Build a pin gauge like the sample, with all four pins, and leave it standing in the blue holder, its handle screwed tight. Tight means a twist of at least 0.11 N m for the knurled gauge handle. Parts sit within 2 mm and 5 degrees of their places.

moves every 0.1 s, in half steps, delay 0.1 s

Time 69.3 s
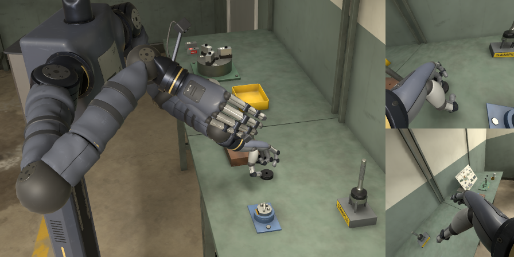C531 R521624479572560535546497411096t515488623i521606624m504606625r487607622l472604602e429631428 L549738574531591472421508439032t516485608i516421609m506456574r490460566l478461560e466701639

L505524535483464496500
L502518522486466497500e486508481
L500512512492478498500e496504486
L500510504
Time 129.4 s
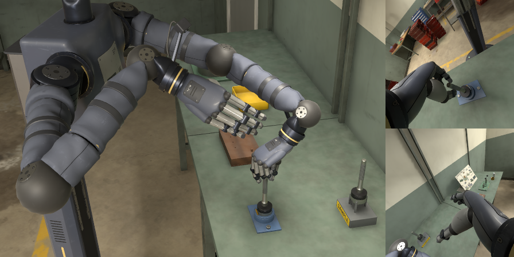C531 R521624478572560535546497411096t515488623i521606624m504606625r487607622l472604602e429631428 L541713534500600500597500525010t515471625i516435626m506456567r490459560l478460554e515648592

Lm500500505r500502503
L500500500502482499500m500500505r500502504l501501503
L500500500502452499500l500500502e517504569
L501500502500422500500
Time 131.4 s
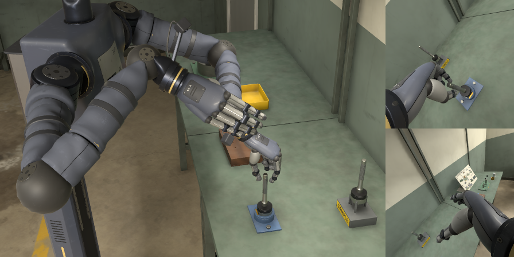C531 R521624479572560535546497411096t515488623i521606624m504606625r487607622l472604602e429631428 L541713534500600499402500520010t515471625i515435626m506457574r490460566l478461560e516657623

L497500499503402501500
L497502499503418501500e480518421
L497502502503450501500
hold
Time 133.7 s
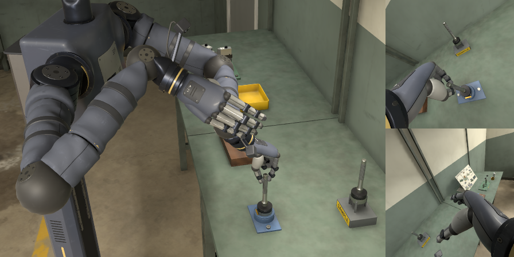C531 R521624478572560535546497411096t515488623i521606624m504606625r487607622l472604602e429631428 L541713534500600500404500472001t515464624i516442626m507456566r490459558l479460553e514662608

L499500503499608503500m500499498r500499499l500499498e515464594
L500500500499610503500
L500500500498608501500e509458572
L498500501498604501500m500500499r499499499l500499499e511448552
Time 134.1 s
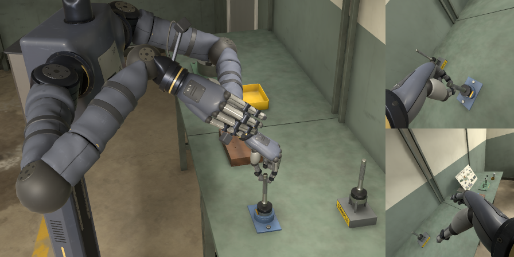C531 R521624479572560535546497411096t515488623i521606624m504606625r487607622l472604602e429631428 L541713534500600501412499547001t516465624i516442626m507455564r490459557l478459551e517655626

L498500501498590501500e512444528
L501500502498574501500
L501500502498566501500
L503500501499562503500
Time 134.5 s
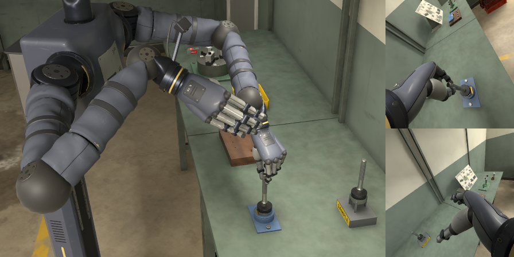C531 R521624479572560535546497411096t515488623i521606624m504606625r487607622l472604602e429631428 L541713534500600501455499589001t516464624i516442626m507455563r490458556l478458551e520644633

L502500499499562503500
L502500499500564500500
L500500500500568500500e492542472
L498500501500578500500
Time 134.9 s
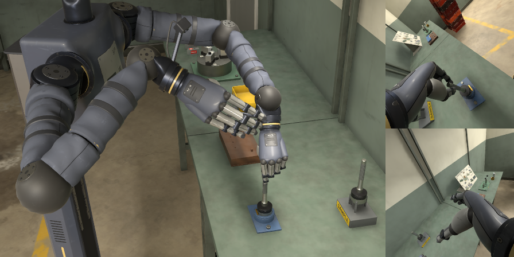C531 R521624478572560535546497411096t515488623i521606624m504606625r487607622l472604602e429631428 L541713534500600501506499600001t516464624i516442626m507455563r490458556l478458550e520645630

L498500501498588501500
L500500500500598500500
L500500500500604500500
L499500498500600500500
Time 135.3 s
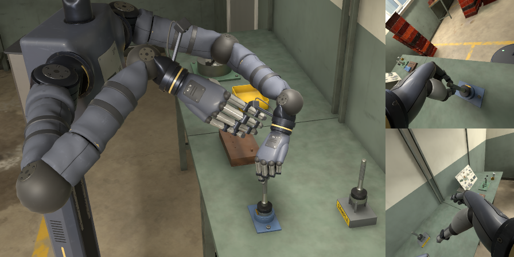C531 R521624479572560535546497411096t515488623i521606624m504606625r487607622l472604602e429631428 L541713534500600500564500577001t516464624i516442626m507455563r490458556l478458550e519651616

L500500500502586499500
L498498501502556499500
L499498503502524499500
hold
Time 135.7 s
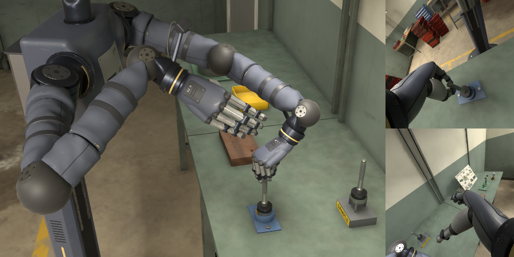C531 R521624478572560535546497411096t515488623i521606624m504606625r487607622l472604602e429631428 L541713534499600499595501530001t516465624i516442626m507455563r490458556l478458550e516648594

hold
hold
hold
Lt500493498i501508497
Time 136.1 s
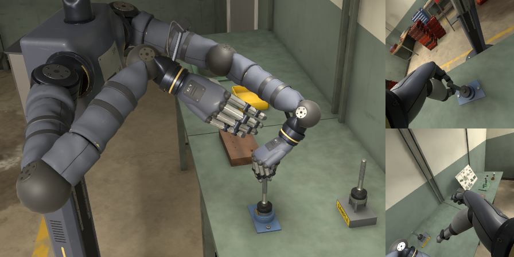C531 R521624479572560535546497411096t515488623i521606624m504606625r487607622l472604602e429631428 L541713534499600500597501525001t516465624i516442626m507455563r490458556l478458550e515648593

Lt500498500i500502500
Lt500501500i500499500
Lt500502500i500498500
Lt500503499i500497499
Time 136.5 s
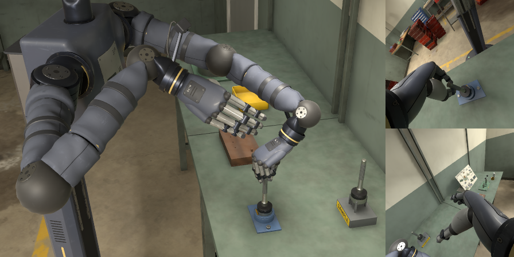C531 R521624478572560535546497411096t515488623i521606624m504606625r487607622l472604602e429631428 L541713534500600500597500525003t516466625i516441626m507455563r490458556l478458550e515648593

Lt500505500i499495500m500500501r500500501l500500501
Lt500503500m500501505r500500503l501502504
Lt500502500m500501504r500501503l501503504
Lm500501507r500502507l500501503
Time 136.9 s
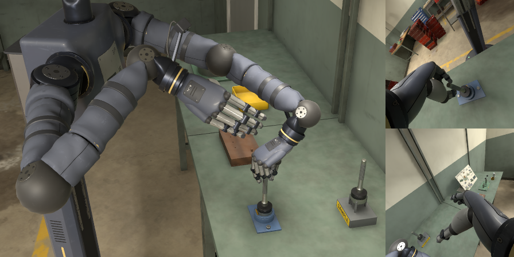C531 R521624478572560535546497411096t515488623i521606624m504606625r487607622l472604602e429631428 L541713534500600500597500525010t515470624i515436626m507456565r490458557l478459552e515648593

Ll500500502
L499502503500492500500m499499504r500500504
L501502502500464500500m499500502r500500502l501500502e515502554
L500500500500432500500m500500502r500500502
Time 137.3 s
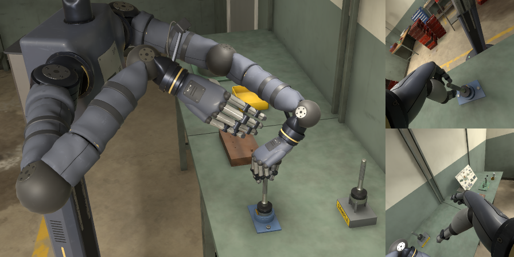C531 R521624478572560535546497411096t515488623i521606624m504606625r487607622l472604602e429631428 L541713534500600500596500527010t515471624i515435626m507457571r490460564l478460556e516648594

L499500503500410500500m500500502l500500502
L499498503499398498500l500500502e507510627
L499498503499396498500
L497498499497400499500m500500501
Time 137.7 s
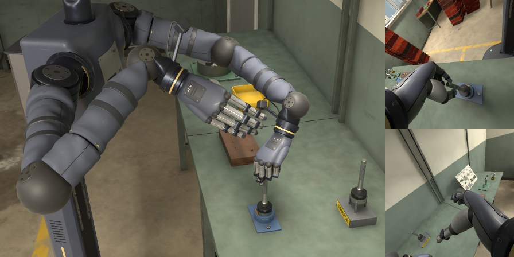C531 R522624479572560535546497411096t515488623i521606624m504606625r487607622l472604602e429631428 L542713535501600501564499577010t515471624i515435626m506457573r490460566l478460558e519650616

L496500498498412501500l501500501e500480568
L499500498498422501500
L500500500497428499500
L498500501497432499500e497494523
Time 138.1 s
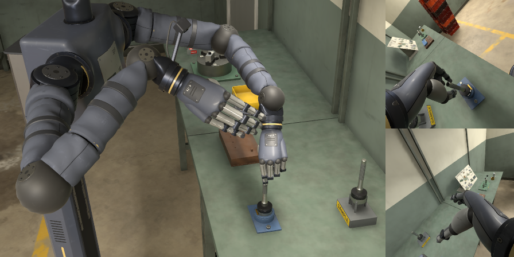C531 R521624478572560535546497411096t515488623i521606624m504606625r487607622l472604602e429631428 L541713535500600501502499600010t515471624i515435626m506457574r490460566l479460559e519646631

L497498499500432500500
L497500499500432500500l500501500
L501500497499422498500
L502500499500410500500
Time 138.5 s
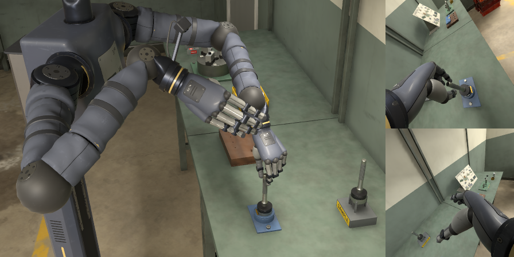C531 R521624479572560535546497411096t515488623i521606624m504606625r487607622l472604602e429631428 L541713535500600501454499589010t515471624i515435626m506457574r490460566l479461559e519647634

L502498499500400500500
L502500499502394499500e493540431
L499500498502392499500
L499500498502390499500
